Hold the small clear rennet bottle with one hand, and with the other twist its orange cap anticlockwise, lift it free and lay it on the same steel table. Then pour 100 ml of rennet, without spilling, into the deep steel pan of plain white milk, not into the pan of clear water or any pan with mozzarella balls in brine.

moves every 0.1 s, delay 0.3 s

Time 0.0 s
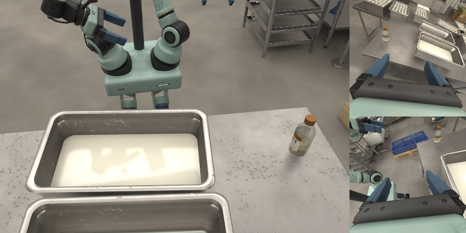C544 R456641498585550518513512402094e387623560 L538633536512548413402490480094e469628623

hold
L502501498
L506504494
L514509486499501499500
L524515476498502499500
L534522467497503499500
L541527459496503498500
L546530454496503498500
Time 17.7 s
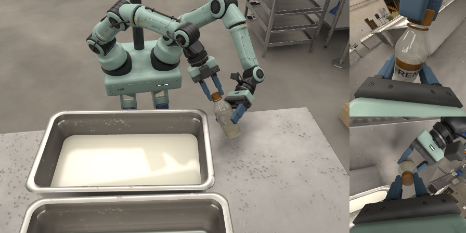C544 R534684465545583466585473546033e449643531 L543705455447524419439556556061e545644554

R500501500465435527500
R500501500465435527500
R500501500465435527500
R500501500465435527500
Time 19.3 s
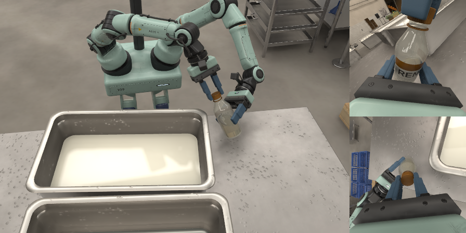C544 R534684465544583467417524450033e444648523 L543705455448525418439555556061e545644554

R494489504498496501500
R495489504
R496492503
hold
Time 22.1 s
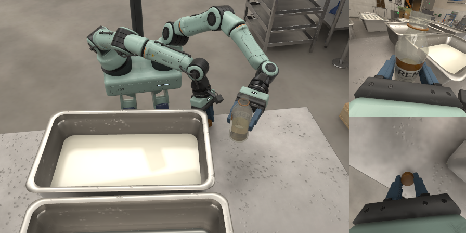C544 R530725471520596481435498424033e452661517 L549684431450525417414502552061e542651543

hold
hold
hold
hold
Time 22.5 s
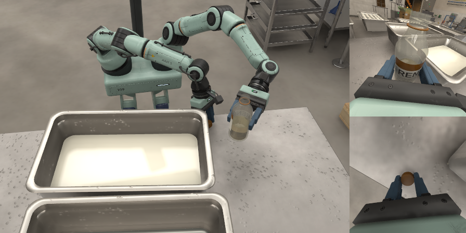C544 R530725471520596481435498424048e452662517 L549683431450524417414500551061e542651543

hold
R499497501 L498499499500500499500
R498494501500500500503 L496498497501500496500
R495487502 L493495494501500491500
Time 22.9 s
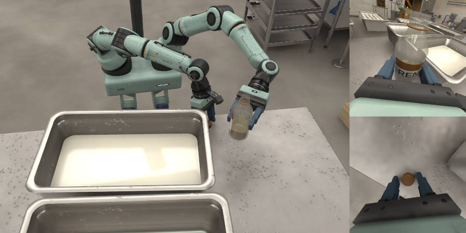C544 R530725471520596481435498424048e452662517 L549683431450524417414500551061e542651543

R491482503499500500507 L490493492502500486500
R483478504498500499500 L486491490502501481500
R473476504496501499506 L483490488503501478500
R462477503495501499500 L481489487503501476500
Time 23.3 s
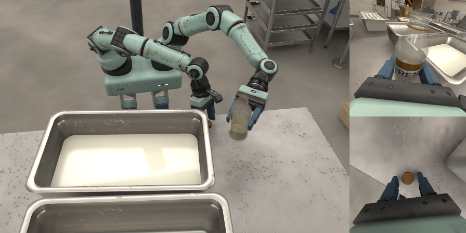C544 R529722471520596481435498424057e451660517 L547682430452529417415506552061e540650543

R453478503493501499506 L481489487503501476500
R447480503493501499500 L481490488503500475500
R444481503492502498506 L482491488503500475500
R443481503492502498500 L481491489503501475500
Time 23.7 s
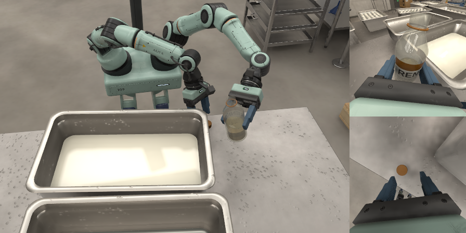C544 R519715473521595476434495425069e440650519 L542679426460542419419524553061e534647541

R443482503492502498506 L481491489503501475500
R443482503492501499500 L481492490504501475500
R443482503492501499506 L481493491503501475500
R443481503492501499500 L481494492503501475500
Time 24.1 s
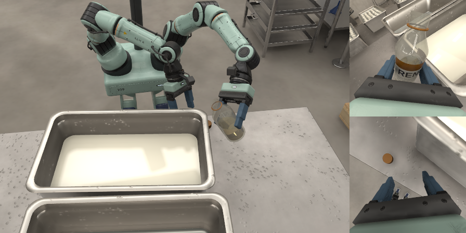C544 R504710473522592468433491427082e427641523 L537677423470553421427541555061e528645539

R443481503492502499506 L481495493503501475500
R444481503492502499500 L481494493503500475500
R444481503492501499500 L480495493503500475500
R448482503492501499500 L481495494503501476500
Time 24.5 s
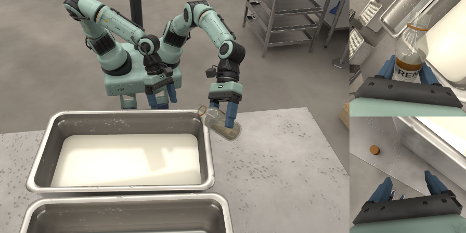C544 R484704474523588459432485429093e409630535 L530675419487563423443558558061e517643536

R453484503493501499500 L483495495503501479500
R464488502495501499500 L487496497502501484500
R475491502496501499500 L491498498501500489500
R486495500 L495499498500500493500
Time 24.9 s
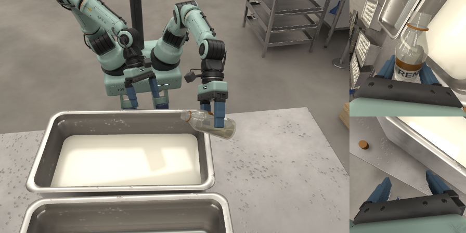C544 R468698475524584451430479431093e398624548 L524674417503567425460569560061e507643534

L498500499
R497499500
R499500500
hold
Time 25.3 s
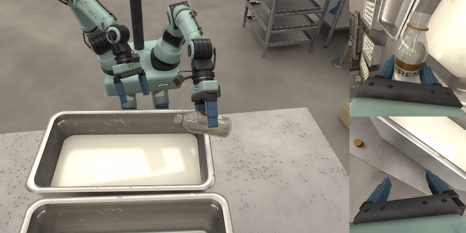C544 R462696475524582448430478432093e395623553 L522673417509567426467572561061e503644533

hold
L500500500500500498500
L501500500501500496500
L502502501501500492500
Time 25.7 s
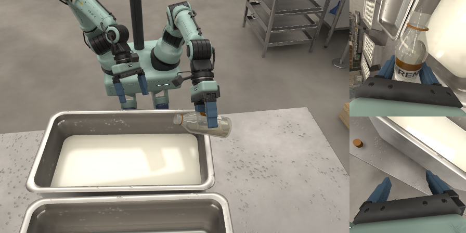C544 R461696475524582448430478433093e395623554 L522673417510567426467572561061e503644533

L502502501502500488500
L502503501502500484500
L502503500502500481500
L501502500502500482500
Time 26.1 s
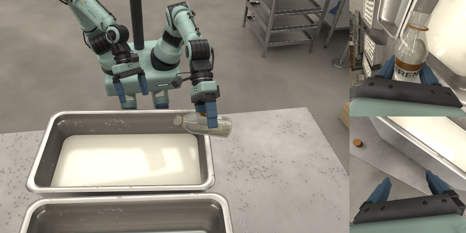C544 R461696475524582448430478433093e395623554 L523674417514567427472574562061e501644533

L501500500502500483500
L500497500501500487500
L500497500501500490500
L500497500500500494500
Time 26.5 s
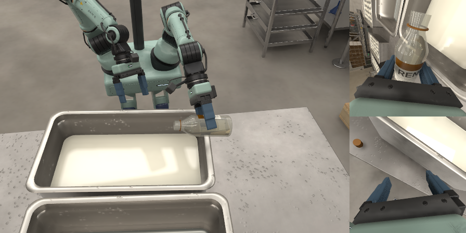C544 R461696475524582448430478433093e395623554 L523675417525565428485576563061e497644533

L500498501500500496500
L500498501500500497500
L500498501500500497500
L500498500
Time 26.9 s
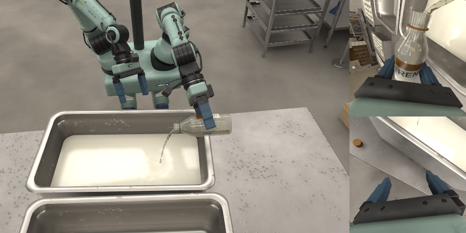C544 R461696475524582448430478433093e395623554 L523674417532562429493577564061e493645532

L500498500500500497500
hold
L499498500500500497500
L499498500
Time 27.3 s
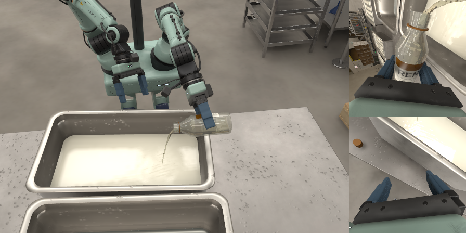C544 R461696475524582448430478433093e395623554 L523674417534561429495577564061e492645533

L499497500501500497500
hold
L500497500501500497500
L500497500500500497500
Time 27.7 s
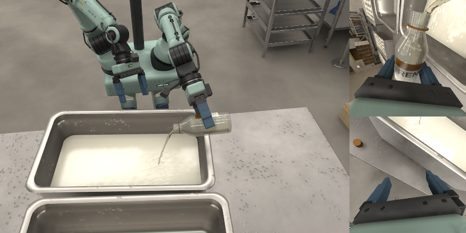C544 R461696475524582448430478433093e395623554 L523673417536561429497577564061e491645532

L500497500500500497500
hold
L499498500500500498500
L499498500500500497500
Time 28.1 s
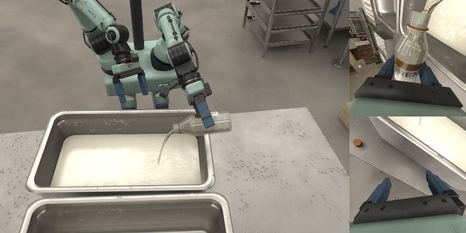C544 R461696475524582448430478433093e395623554 L523672417537560429499576565061e491646532

L499497500
L499497500500500497500
hold
hold
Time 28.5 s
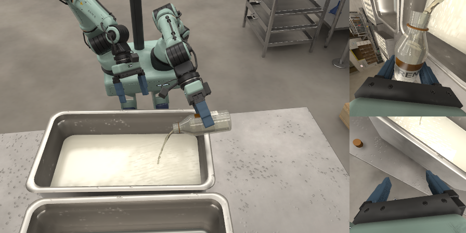C544 R461696475524582448430478433093e395623554 L523672417539559429502576565061e490646532

L500499500500500499500
hold
hold
hold
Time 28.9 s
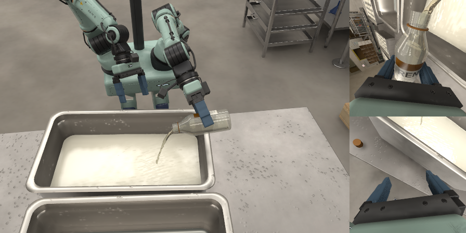C544 R461696475524582448430478433093e395623554 L523671417540559429503576565061e489646532

hold
hold
hold
L501501501500500502500
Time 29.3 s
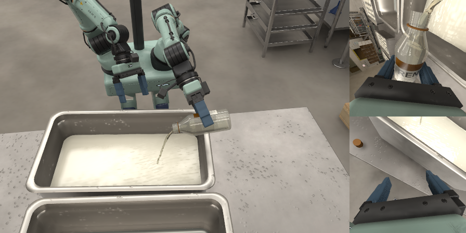C544 R461696475524582448430478433093e395623554 L523671417540558429504576565061e489646532

L501502501500500505500
L501505501499500510500
L501507500498500515500
L500507500498500520500
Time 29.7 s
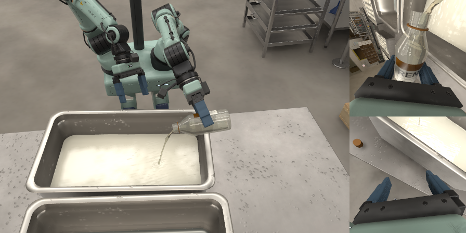C544 R461696475524582448430478433093e395623554 L523671417540559429503576565061e489646532

L500506500497500523500
L503503500497499525500
L508502500496499526500
L521503500494497526500
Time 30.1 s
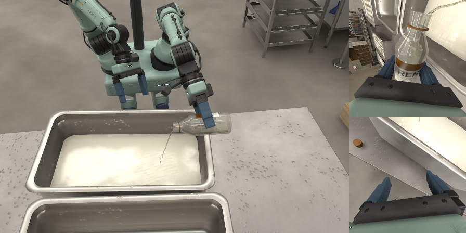C544 R461696475524582448430478433093e395623554 L523674417531563429491577564061e493645532

L534504500493496526500
L549508501492493525500
L560509501491492524500
L566512502490491523500
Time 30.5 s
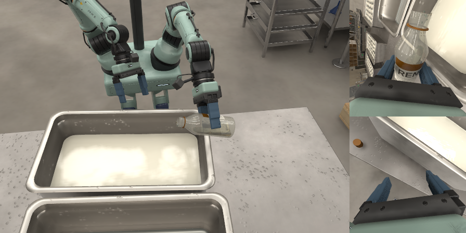C544 R461696475524582448430478433093e395623554 L526675417514566426469574560061e502644533

L567513503490491523500
L567514506490490523500
L565515508490490523500
L564517510490490523500
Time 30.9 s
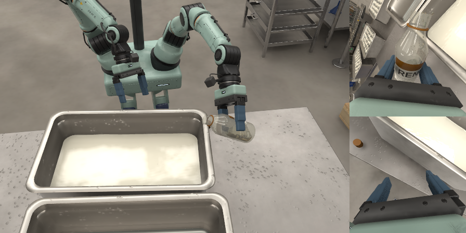C544 R461696475524582448430478433093e395623554 L546678417503560420443567548061e519646534

L562518511490490523500
L561519513490490523500
L560521515490490523500
L558523517490490523500
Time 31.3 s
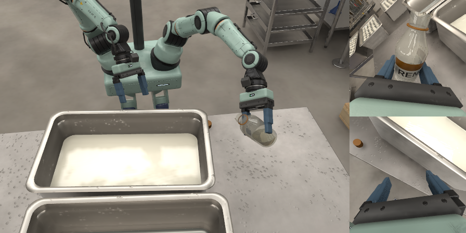C544 R461696475524582448430478433093e395623554 L564683419498553415426556537061e529650536

L557524519490490523500e533526509
L555524520490490523500e531526509
L554526522490490523500
L551528524490491523500
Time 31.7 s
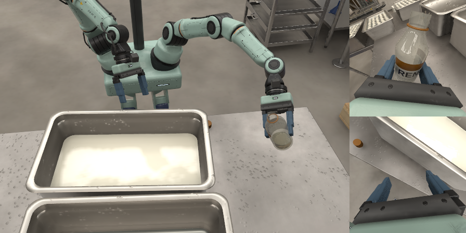C544 R461696475524582448430478433093e395623554 L582690424495543410411539523061e542657538

L549530524491491522500
L541531521492492519500
L533531517493493515500
L521529512
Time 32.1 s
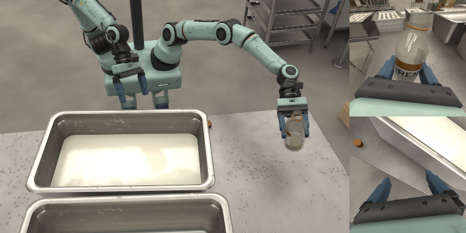C544 R461696475524582448430478433093e395623554 L600699431496531405401514509061e554667542

L513525507497497505500
L506519503
L502513501
hold
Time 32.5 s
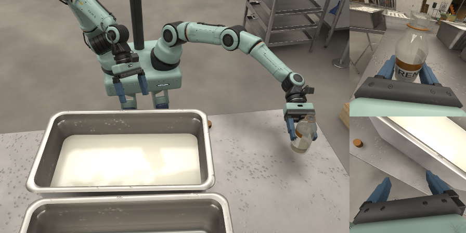C544 R461696475524582448430478433093e395623554 L609708436498525403400501502061e559675544

hold
hold
hold
hold
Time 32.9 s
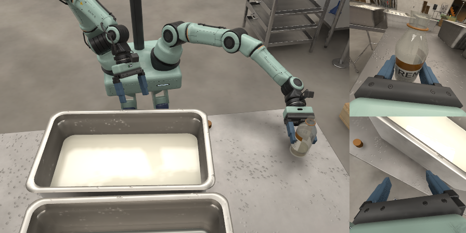C544 R461696475524582448430478433093e395623554 L609711436498524403400500502061e560677545

hold
L500500500500500500533
hold
hold
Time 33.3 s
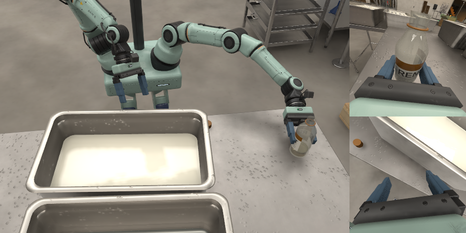C544 R461696475524582448430478433093e395623554 L609711436498524403400500502061e560677544

hold
L500500501
L500499504
L500497510
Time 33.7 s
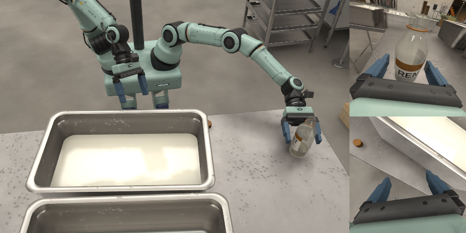C544 R461696475524582448430478433093e395623554 L609711436498524403400500502094e560677544

L501495520
L501492529
L501487539
L500480545
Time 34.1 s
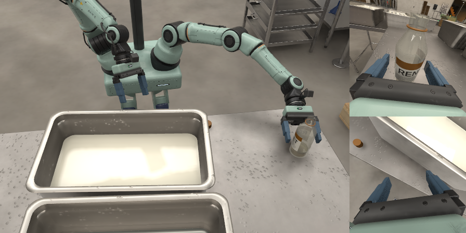C544 R461696475524582448430478433093e395623554 L609711438498524403400500502094e560674546

L500472548
L500466547
L500464544
L500466539
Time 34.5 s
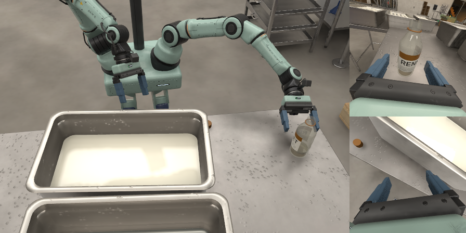C544 R461696475524582448430478433093e395623554 L610707449499524403400500501094e561665553

L500473529
L500481520
L500489511
hold
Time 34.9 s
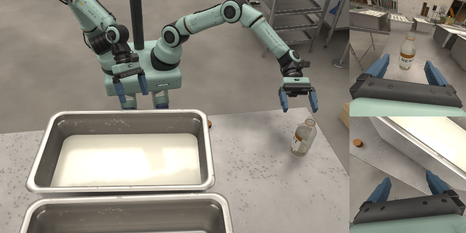C544 R461696475524582448430478433093e395623554 L610695464499524403400501501094e558651564

hold
hold
hold
hold
